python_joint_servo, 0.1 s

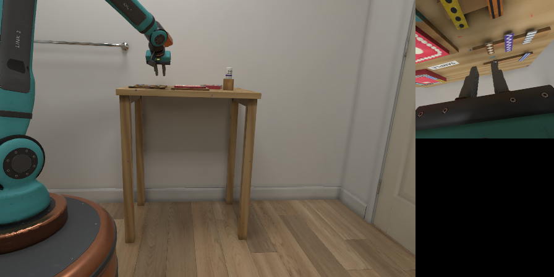R joints 13 5 110 41 32 -60, 810 -91 875, 66 21 -72, -30 95 0, 25. Camera -444 -681 869, 94 25 -23, 26 -96 3
arm.servo_j([0.226, 0.089, 1.913, 0.716, 0.567, -1.039])
arm.gripper.move(0.025)

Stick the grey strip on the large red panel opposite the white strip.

arm.servo_j([0.120, 0.047, 1.958, 0.619, 0.503, -0.868])
